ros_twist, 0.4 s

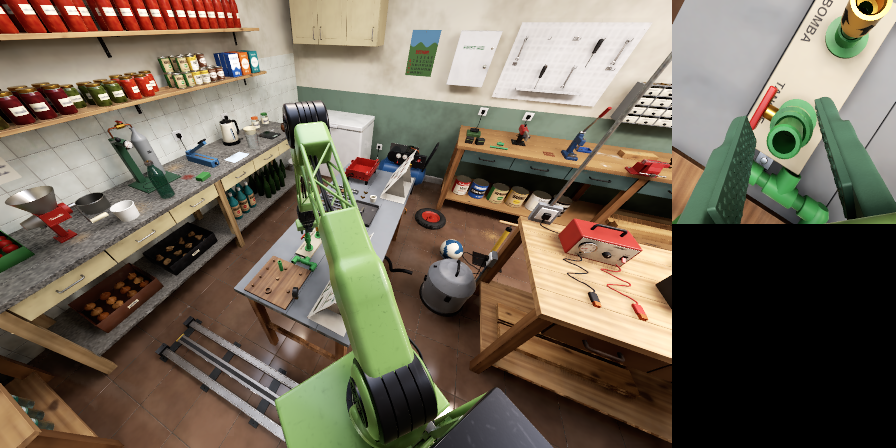R 901 -152 153, 42 -8 -90, -18 -98 1, 44. Base. Camera 14 154 1041, 65 -36 -67, -49 -87 0

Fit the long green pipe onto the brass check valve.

twist: {linear: {x: -0.060, y: 0.055, z: 0.091}, angular: {x: -0.01, y: -0.02, z: 0.05}}
gripper: {position: 0.044}
cmd_vel: {linear: {x: 0.000, y: 0.000}, angular: {z: 0.000}}
